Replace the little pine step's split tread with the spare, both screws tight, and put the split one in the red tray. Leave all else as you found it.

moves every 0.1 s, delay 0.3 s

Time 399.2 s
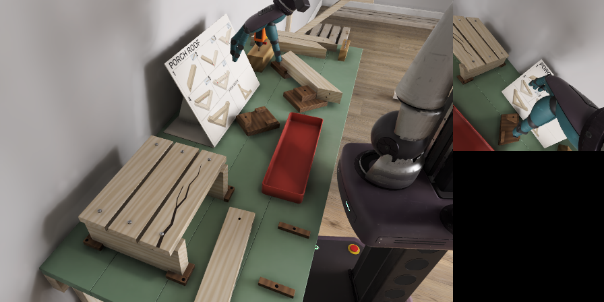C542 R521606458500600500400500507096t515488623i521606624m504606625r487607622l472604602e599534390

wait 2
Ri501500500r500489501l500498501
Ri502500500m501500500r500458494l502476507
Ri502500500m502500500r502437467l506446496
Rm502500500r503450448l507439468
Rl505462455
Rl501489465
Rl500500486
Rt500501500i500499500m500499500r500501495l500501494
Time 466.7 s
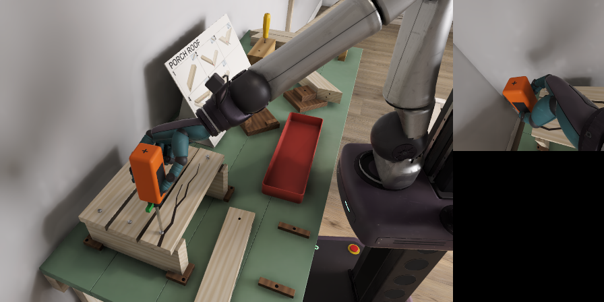C542 R466609350467558425409500540036t515521624i524571625m506573625r490543556l478542551e583535395

hold
hold
R500502500
R500506499
R500508499
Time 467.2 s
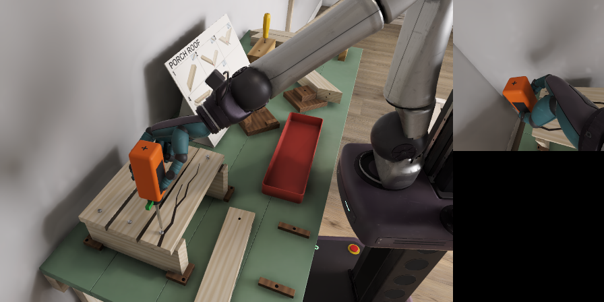C542 R466608350467558425409500541036t515521624i524571625m506573625r490543556l478542551e583535395

R501508500
R501505501
hold
hold
hold
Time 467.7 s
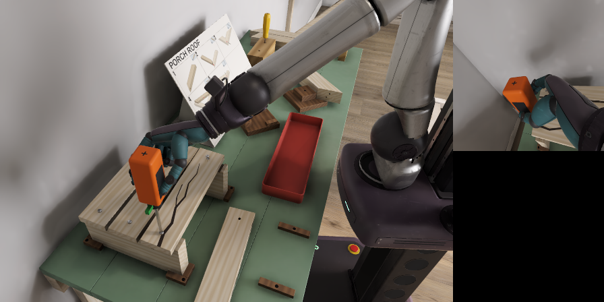C542 R466611350467558425409500540036t515521624i524571625m506573625r490543556l478542551e581535395

hold
R501497501
R501493501
R501490501
R501488501
R502491501
hold
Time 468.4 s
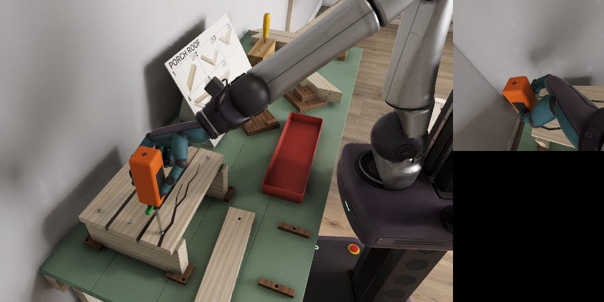C542 R466611350467558425409500540036t515521624i524571625m506573625r490543556l478542551e581535395

hold
hold
hold
R501502501
R501506501
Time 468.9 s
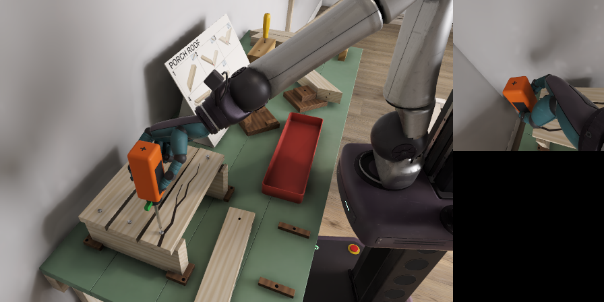C542 R466608350467558425409500541036t515521624i524571625m506573625r490543556l478542551e583535395

R501509501
R501508501
R501505501
hold
hold
hold
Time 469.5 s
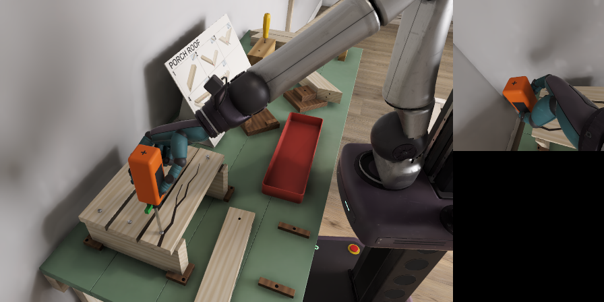C542 R466611350467558425409500540036t515521624i524571625m506573625r490543556l478542551e581535395

hold
R501502501t502531491i498484496
R502504501
R502506501
R502507501
hold
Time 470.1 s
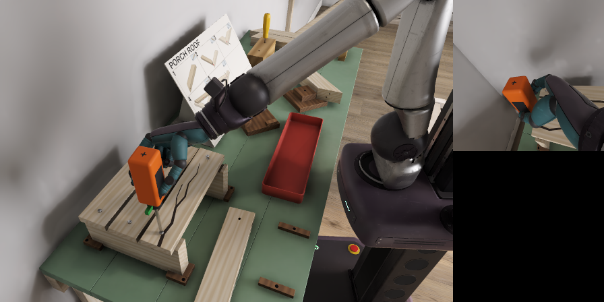C542 R466611350467557425409500541036t516521624i523571625m507572625r490543556l478542551e581535394

hold
Rt499531490
hold
hold
Rt496532490m500489497
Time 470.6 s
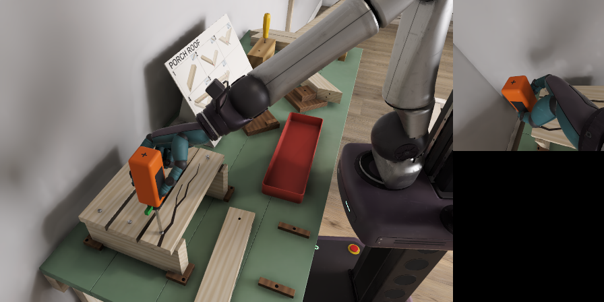C542 R466612350466557425409499541036t518520625i524571625m507572624r490543556l478542551e580535394

R502505499
hold
Rt494533489i499486497m500491498
hold
Rt492533489
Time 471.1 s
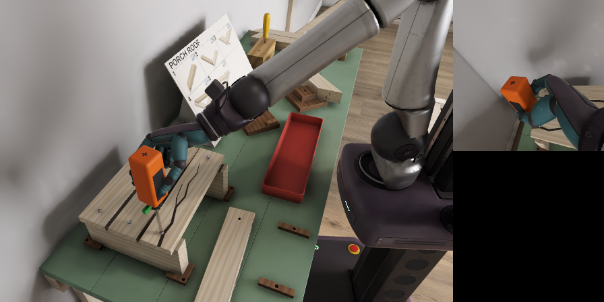C542 R465612350465557426409499542036t520519625i523570624m507569623r490543556l478542551e581535394

hold
hold
hold
Rt491533489m500492499
hold
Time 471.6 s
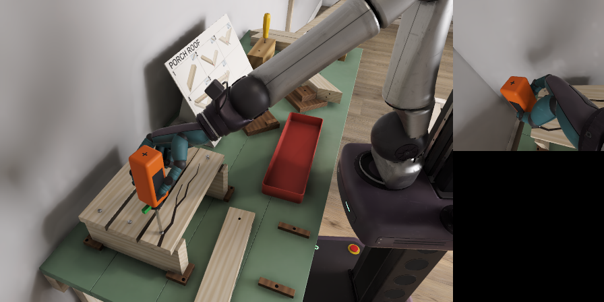C542 R465612351464557426410499543036t520519625i523570624m507569623r490543556l478542551e581535393

Rt490533489
hold
hold
Rt489533488m500492499
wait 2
Rt488533488
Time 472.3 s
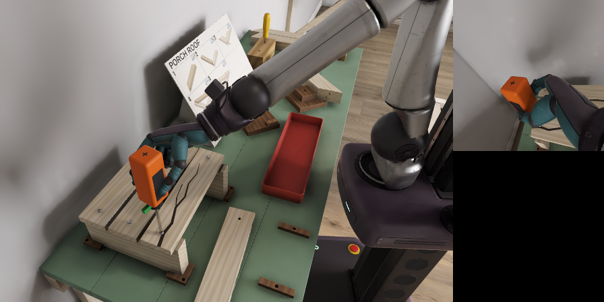C542 R465612351464557426410499543036t519519625i523570624m507569623r490543556l478542551e581535393

hold
hold
hold
Rt487533488i500486497m500493500
hold
hold
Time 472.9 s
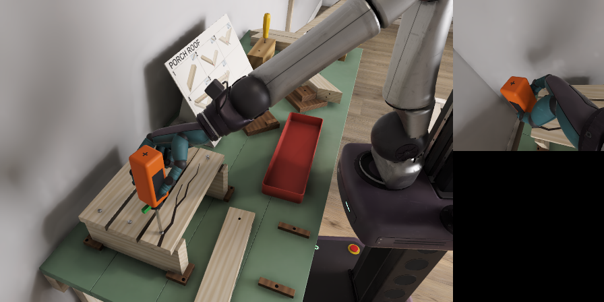C542 R465612351464557426410500543036t518519625i523571624m507569623r490543556l478542551e581535393

R502503498
R502501498
R502499498
R501498498
R501496499
R501494499
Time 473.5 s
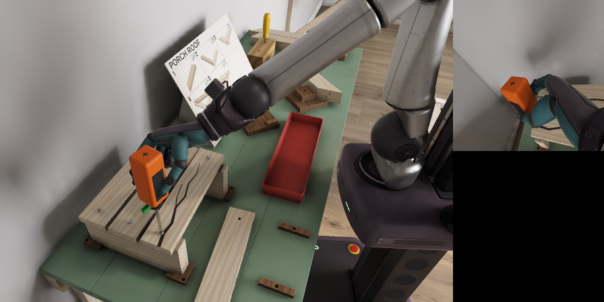C542 R466612350464557426410500543036t517519625i523571624m507570624r490543556l478542551e581535394

R501491500m500490497
R501487500
R501484502t496530490m500487496
R501483503
R501488503t506528492m499485495
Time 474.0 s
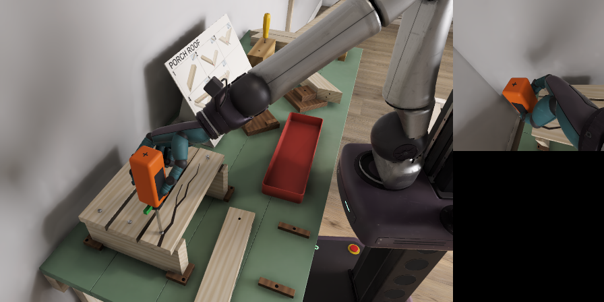C542 R466611350466558426409501542036t510521624i523572625m507572626r490543556l478542551e582535394

Rt514526494i498488497m498484495
Rt517527494
R501498501t517528493m498484494
Rt516528492i498487496
hold
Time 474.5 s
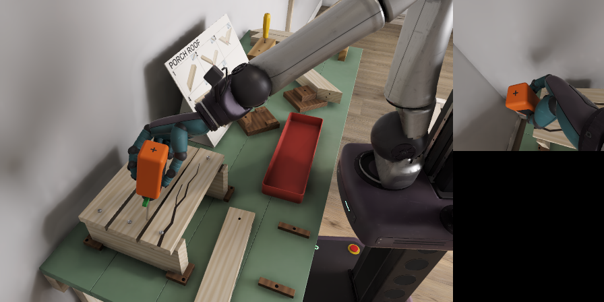C542 R466606350467558425409500541033t498523622i524569625m508574626r490543556l478542551e584535395

Rt512530491
R504495508500501500500
R507489520499503500500t510530491i498484496m499486496
R512487536499506500500
R517489552499509499500
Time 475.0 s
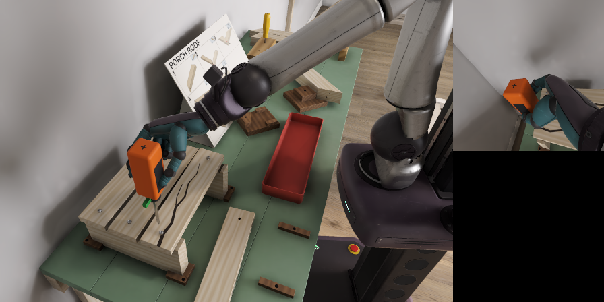C542 R466606350467558425409500541036t509521624i524572625m507573625r490543556l478542551e584535395

R520494562499511499500
R521496567500511499500
R521497568500512499500
R521497568500512499500
R521498567499512499500t507531490i498483495
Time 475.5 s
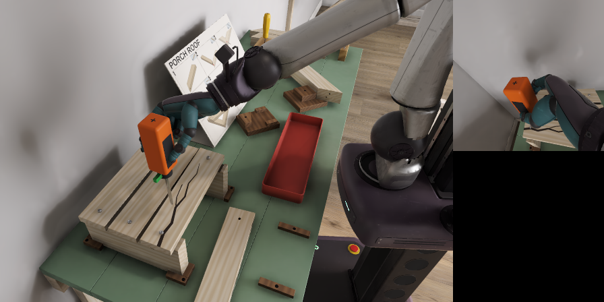C542 R470602365461557428413501548036t513521624i524572626m507572626r490543556l478542551e594534393

R521498567499511500500
R521499567499511500500
R521499568499512499500
R521499568499512499500e502501491
R521499568500512499500
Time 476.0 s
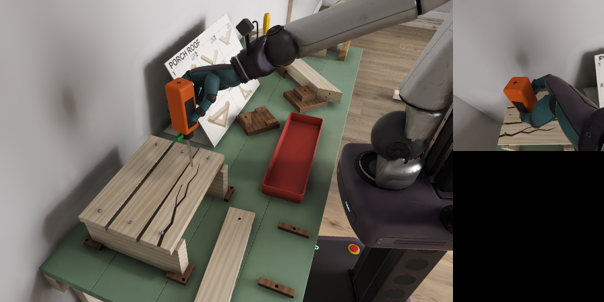C542 R479602392450557435422502562036t514521624i524572625m507572626r490543556l478542551e603534389

R521500567500512499500
R521500567499512500500t507531490
R521501567499512500500
R521502568499511500500
R521502568499512499500
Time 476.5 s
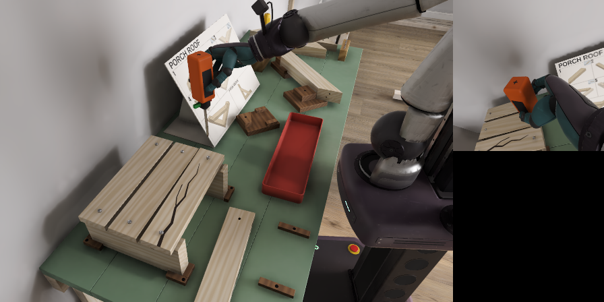C542 R487602420440557444434503575036t514521624i524572625m507572626r490543556l478542551e604535387

R520502568500512499500
R520502567500512499500
R521503567500512500500
R521504567499512500500
R521503567499512500500
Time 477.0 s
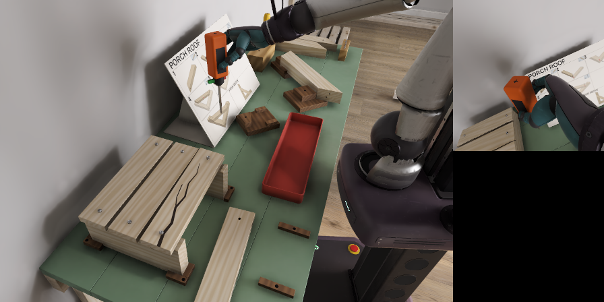C542 R496603448432556454447505585036t516521624i524572625m507571626r490543556l478542551e599534391

R520503567499512500500
R520503566499512500500
R521504566499512500500
R521504566499512500500
R521504566499512500500
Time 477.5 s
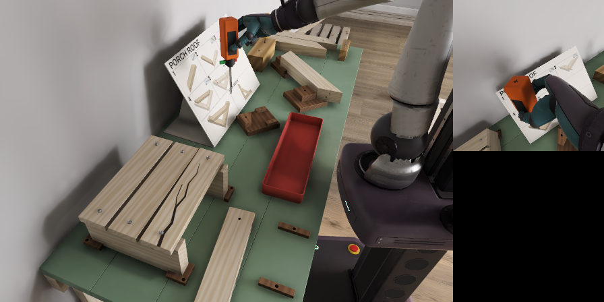C542 R504604477425556465462506592036t516521624i524572625m507571626r490543556l478542551e591535400

R520505566500512500500
R520505566500512500500
R520506566500512500500
R520506566499513500500
R520506565499513500500t504531490
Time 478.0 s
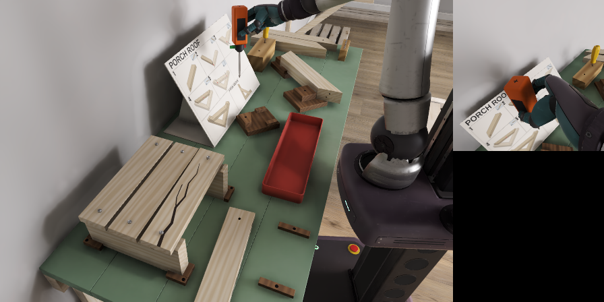C542 R513606505420556477478508597036t516521624i524572625m507571626r490543556l478542551e583538414

R520507565499512500500
R520507565500512500500
R520508564500512500500
R520507564500512500500
R520508564499512500500
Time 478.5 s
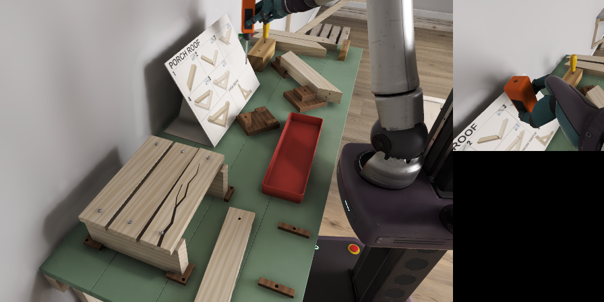C542 R521609533418556490495509599036t516521624i524572625m507571626r490543556l478542551e577545430

R520508565499513500500
R520508565499513500500
R520508565500513501500
R518511559500511501500
R515517550500510501500
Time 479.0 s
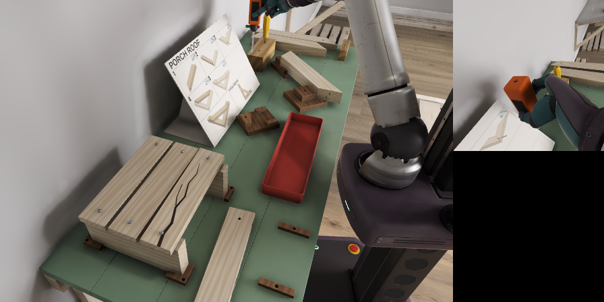C542 R530613560418557503511511599036t516521624i524572625m507571626r490543556l478542551e574557447

R510519534500507500500
R506517519
R503510507
R502505501
hold
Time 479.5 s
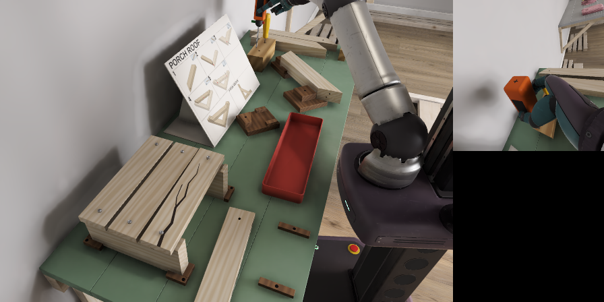C542 R537620584419556515525512596036t516521624i524572625m507571626r490543556l478542551e573574462

hold
Rt503531490m499487495
hold
hold
hold
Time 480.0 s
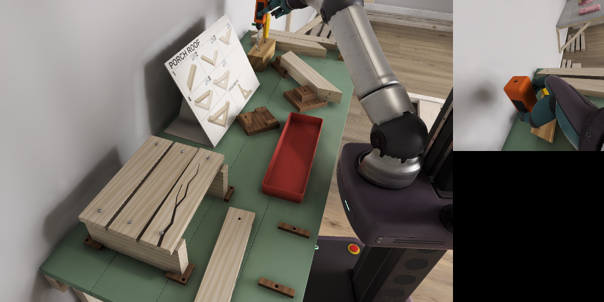C542 R538623586419556516527512596036t516521624i524572625m507571626r490543556l478542551e574576463

R501497498
R501497497
hold
hold
Rt506531491
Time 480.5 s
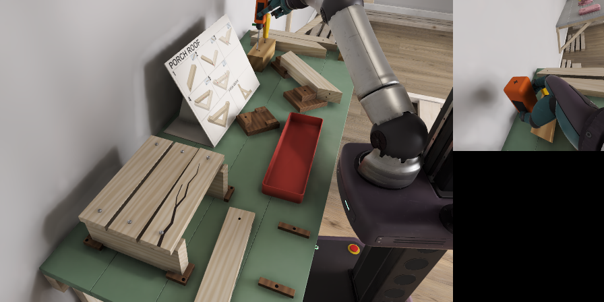C542 R538623586419556516527512596036t514521624i524572625m507571626r490543556l478542551e573576463

hold
hold
R501498499503500500500
R501499499506500499500
R502499500508500498500
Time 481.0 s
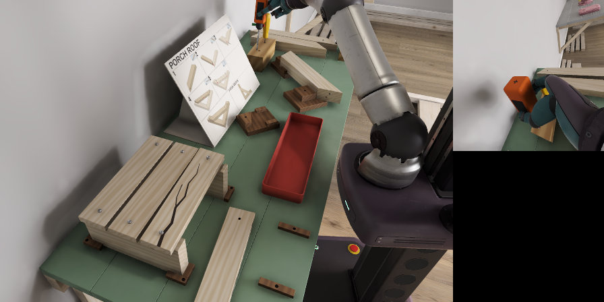C542 R538623586419556516527512596036t515521624i524572625m507571625r490543556l478542551e573575463

R502499500508500497500
R503500500508501497500
R502500500508500497500
hold
R501499499503500499500
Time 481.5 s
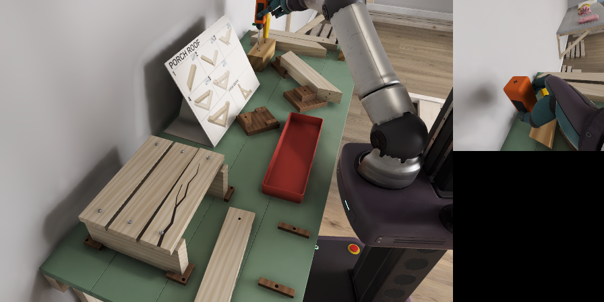C542 R538623586420557521527503596036t515520624i524572625m507571625r490543556l478542551e574574462

hold
hold
hold
R501500499501500500500
R502503499502500499500
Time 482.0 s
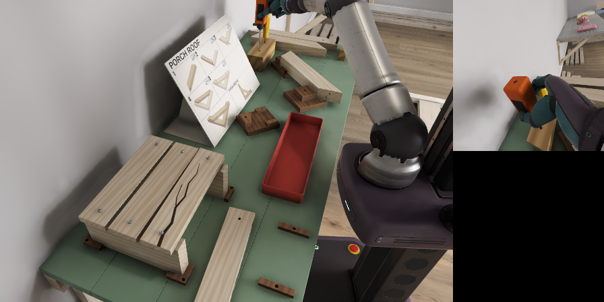C542 R538624587422558524528497596036t515520624i524572625m507571625r490543556l478542551e575573462

R502505499
R502505499
R502505499
R502504499
R501503499
hold
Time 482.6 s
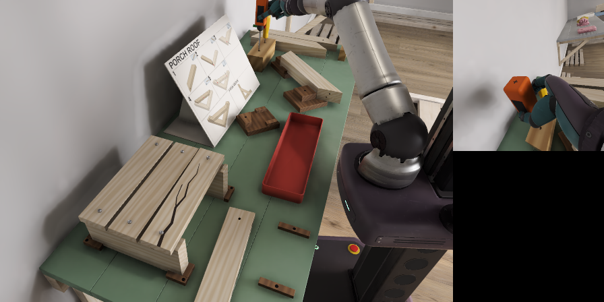C542 R539625587422558525527495596036t515520624i524572625m507571625r490543556l478542551e576573462

hold
hold
R501510500500492501500
R501521501500485501500
R502531502500479500500
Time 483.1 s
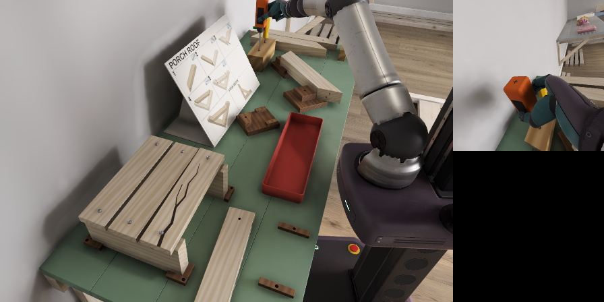C542 R539627587423558525528495596036t515520624i524572625m507571625r490543556l478542551e576574463

R501532502501478500500
R501527500501482500500
R501521499500489501500t503524494i499487497m499490497
R501512498500495501500t501508499i500496499m500497499
Rt500499500i500501500m500501500
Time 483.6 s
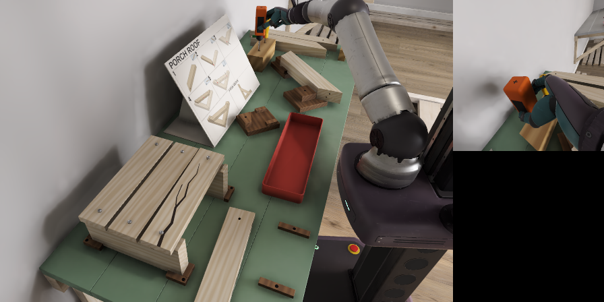C542 R538637587419558507505495600036t515520624i524572625m507571625r490543556l478542551e581584470

Rt501497500i500503500m500503500
Rt501496500i500505500m500505500
Rt501493500i500509500m500508500r500498504l501498502
Rt500496500i500505500m500506500r500499503l501497503
R501500499i500502500m499503500r500498507l500498505
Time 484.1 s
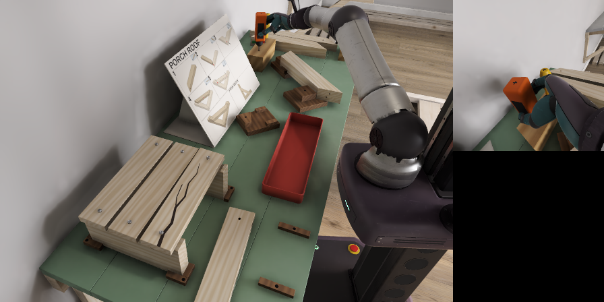C542 R538641587418557502498495600042t515517625i524575625m507573626r490543556l478542551e584591473

Rt500501500i500499500r500500504
Rr500500504l500500503
Rr500500502
Rr500500502l501500502
Rr500500502
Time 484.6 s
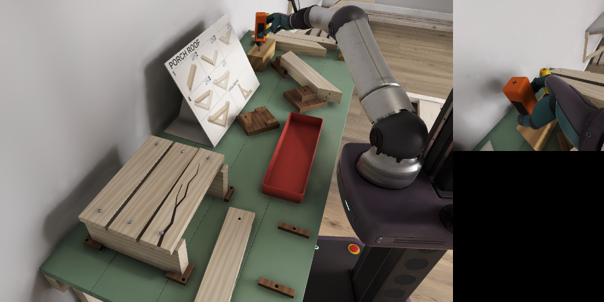C542 R539642587418557502499495600052t515513625i524580625m506580626r490541562l478539556e584591473

Rl500500502
Rr500499501l500500501
R506495499t500494500i500506500m500506500
R517487498
R526481497500501500500t500492500i500508500m500508500
R528480495500503499500
R524485493499509499500e499472487
R518492489498516498500
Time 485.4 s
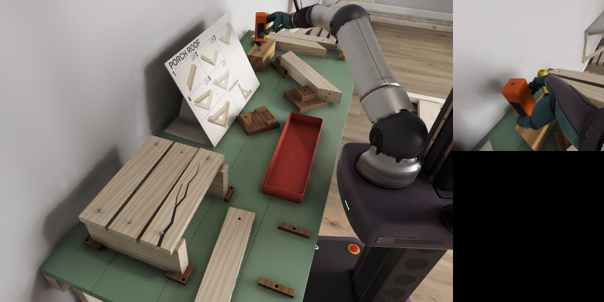C542 R541640587418557502499495600062t515508625i524585625m506585626r490540566l479539559e585590473

R511498485497523497500
R507503482496530496500
R502506480495533495500
R498509480496534496500
R495510481497534497500e466480472
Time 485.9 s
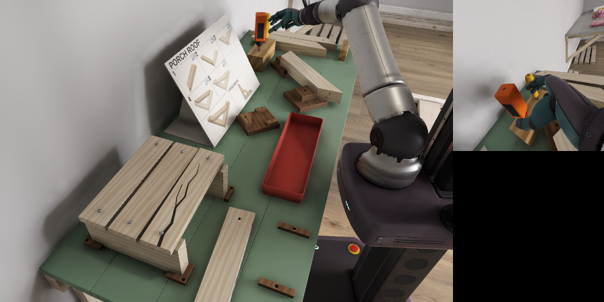C542 R550636584421559516518497598070t515505625i524589625m506589626r490540566l479539559e584577467

R492511483498534498500e470488477
R489512484498534499500e472495483
R486511486500535499500e472503489
R484512489501535500500
R481513494503534501500
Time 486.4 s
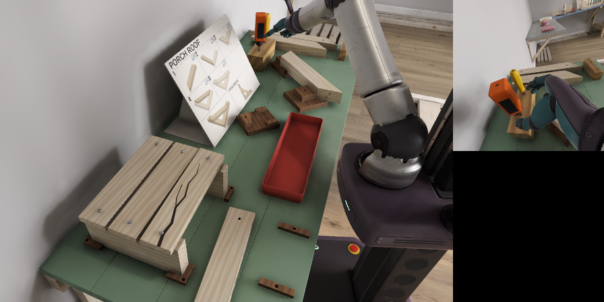C542 R549639578439564547562500579070t515505625i524589625m506589626r490540566l479539559e572565455

R480512500504533502500
R479512504506533503500
R482510504505527503500
R489507502504517502500
hold
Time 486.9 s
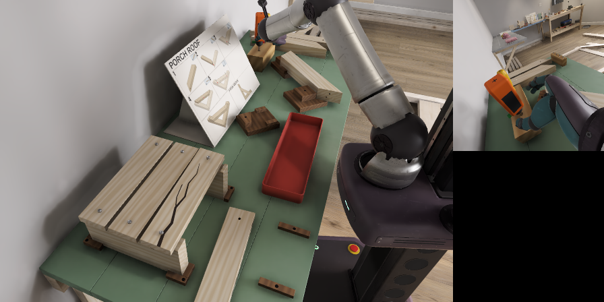C542 R543644577468561572591500541070t515505625i524589625m506589626r490540566l479539559e560570453

hold
R500499499
hold
R500500501
R498508511
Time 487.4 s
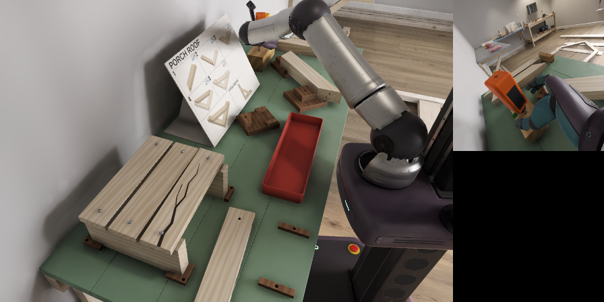C542 R540646578481557580597500523070t515505625i524589625m506589626r490540566l479539559e553580456

R496515522
R495518525
R497515522
R503508513
R509504505
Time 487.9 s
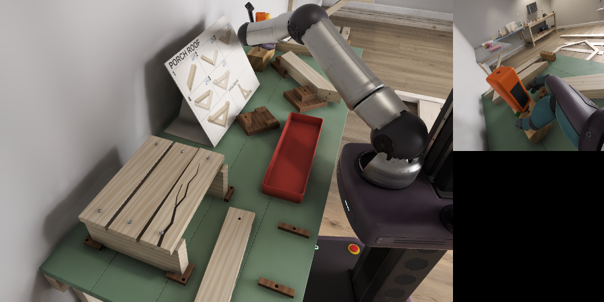C542 R539650583481558580597500523070t515505625i524589625m506589626r490540566l479539559e553585459

R514500501
R515499500
R512499500t499501500
Rt499504500
R504499499t499505500
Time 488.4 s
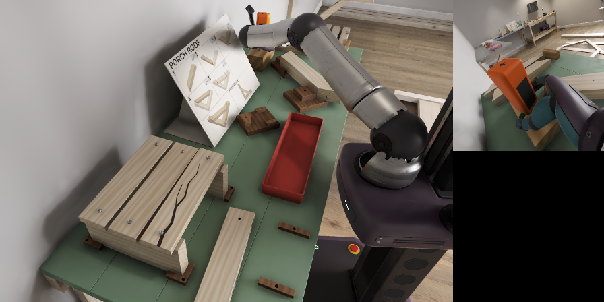C542 R541653587481557580597500523072t516503625i524589625m506589626r490540566l479539559e555592463

hold
hold
Rt499503500
R498498497t499497500i500505500m500505500
R492495493t499496500
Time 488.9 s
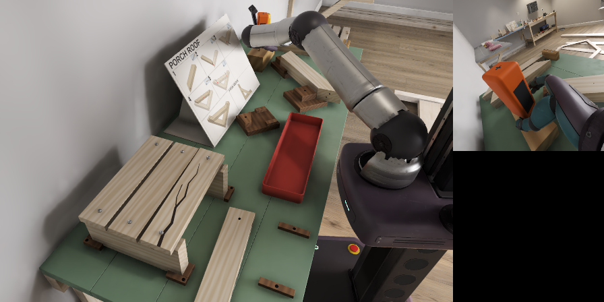C542 R543653587481557580597500523071t515504624i524589625m506589626r490540566l479539559e556591463

R491488484t500496500
R497478470
R502470458499497499500e496449467
R501469448497492498500
R497473446496487497500
R493479448495485496500
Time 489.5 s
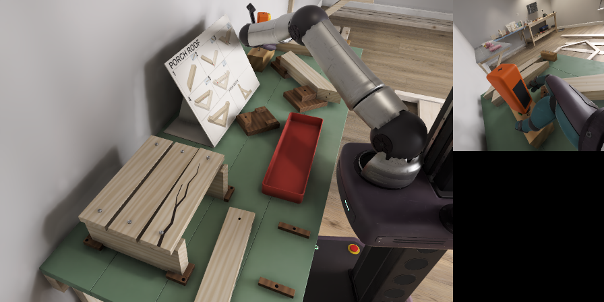C542 R541649582481557580597500523079t515499624i524594625m506594626r490540566l479539559e554586460

R490484450496484496500
R488488449496483494500
R486490444498481493500
R483491436498478491500
R480492427499475489500
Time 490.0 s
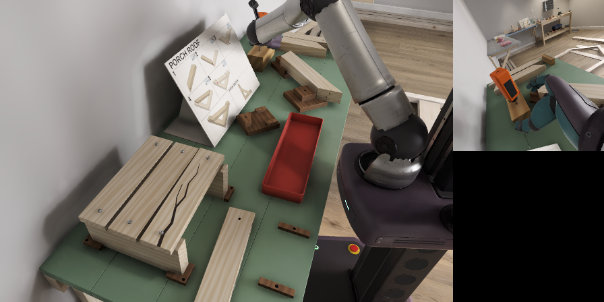C542 R537640560470562572591497541080t515499624i524594625m506594626r490540566l479539559e555564444

R478493418500472487500
R476495414501471486500
R477496416501472487500
R478497421502474488500
R479497426502475488500
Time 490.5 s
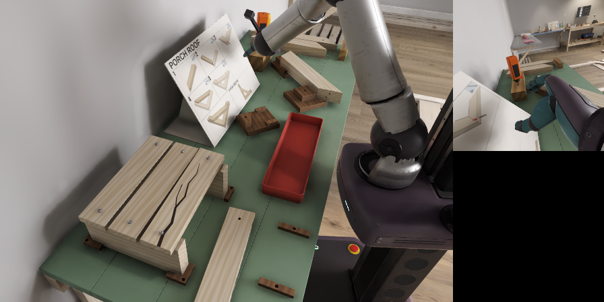C542 R528637532458569558571485569080t515499624i524594625m506594626r490540566l479539559e559549425

R479498429502476488500
R479498431501476489500
R480497432501477489500
R480497432501477489500
R479497431502477489500
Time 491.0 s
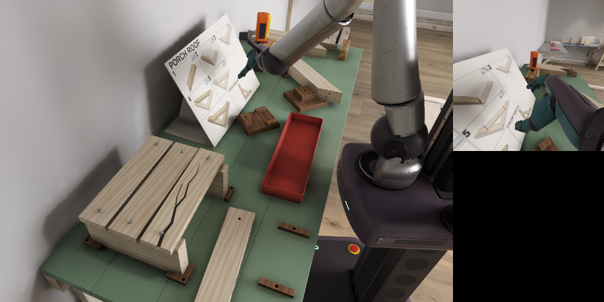C542 R517636499452577543538474589080t515499624i524594625m506594626r490540566l479539559e569540408

R479497431502477489500
R479497431501477489500
R480497432501477489500
R480498432501477489500
R479497432501476489500
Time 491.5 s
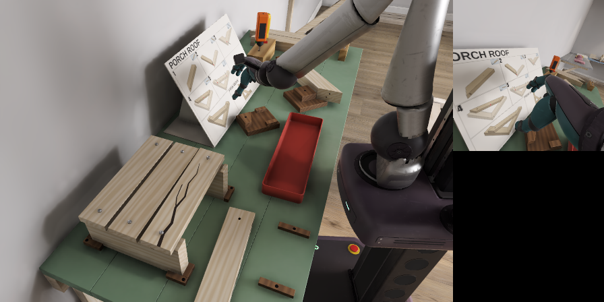C542 R508635470453583529503468595080t515499624i524594625m506594626r490540566l479539559e580536399

R478497430501476488500
R477497426502475488500
R475497421502473487500
R473498415502471486500
R473499415502471487500
